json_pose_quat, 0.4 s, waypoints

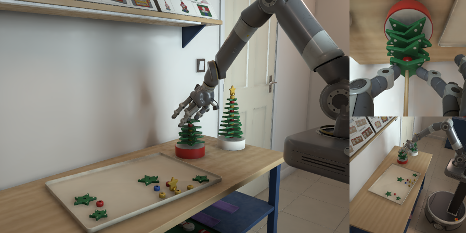R 748 1 199, 56 0 -83, 1 100 0, 28, tips 0 -25 176, 30 94 176, 0 26 178, -30 94 176. Base. Camera -318 916 482, 78 -59 -20, -60 -80 -1
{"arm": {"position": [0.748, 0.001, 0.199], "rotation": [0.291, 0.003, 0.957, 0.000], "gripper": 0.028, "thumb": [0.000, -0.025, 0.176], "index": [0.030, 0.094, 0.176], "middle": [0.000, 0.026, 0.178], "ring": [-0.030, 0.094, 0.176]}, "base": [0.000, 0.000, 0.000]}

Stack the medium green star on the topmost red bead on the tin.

{"arm": {"position": [0.748, 0.002, 0.191], "rotation": [0.291, 0.003, 0.957, 0.001], "gripper": 0.013, "thumb": [0.000, -0.015, 0.172], "index": [0.030, 0.093, 0.176], "middle": [0.000, 0.010, 0.173], "ring": [-0.030, 0.095, 0.176]}}
